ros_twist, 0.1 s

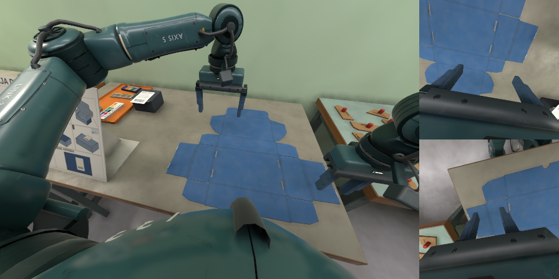R 320 -245 119, 0 0 -100, -1 100 0, 46. L 476 63 192, 0 0 -100, 0 100 0, 110. Base. Head 12 46. Camera 108 17 443, 68 14 -72, 21 -98 0

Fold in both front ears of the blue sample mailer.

right_twist: {linear: {x: -0.015, y: -0.004, z: -0.012}, angular: {x: 0.00, y: -0.01, z: 0.10}}
right_gripper: {position: 0.028}
left_twist: {linear: {x: 0.000, y: 0.000, z: 0.000}, angular: {x: 0.00, y: 0.00, z: 0.00}}
left_gripper: {position: 0.110}
cmd_vel: {linear: {x: 0.000, y: 0.000}, angular: {z: 0.00}}
head: {pan: 0.00, tilt: 0.00}
